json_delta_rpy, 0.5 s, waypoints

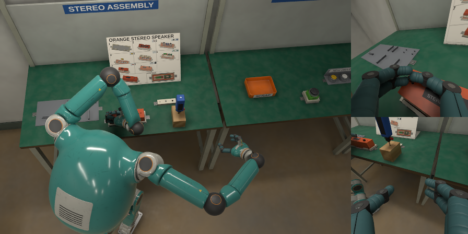R 428 -506 128, 47 66 -58, 82 -57 0, 62, tips 0 -40 145, 12 39 147, -12 39 147. L 348 141 76, 29 87 -39, 86 -42 -30, 0, tips 0 9 129, 12 -3 129, -12 -9 130. Base. Camera -384 -491 1591, 49 17 -86, 40 -91 5

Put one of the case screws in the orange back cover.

{"right": {"position": {"x": -0.1, "y": 0.0, "z": 0.0}, "thumb": {"thumb_x": 0.0, "thumb_y": -0.2, "thumb_z": 0.0}, "index": {"index_x": 0.0, "index_y": -0.1, "index_z": 0.0}, "middle": {"middle_x": 0.0, "middle_y": -0.1, "middle_z": 0.0}}, "left": {"position": {"x": 0.7, "y": -1.5, "z": -3.4}, "thumb": {"thumb_x": 0.0, "thumb_y": -2.9, "thumb_z": -2.1}, "index": {"index_x": 0.0, "index_y": -0.2, "index_z": -0.2}, "middle": {"middle_x": 0.0, "middle_y": 4.8, "middle_z": -2.2}}, "base": {"forward": 0.1, "left": 0.0, "turn_left": 0.0}}
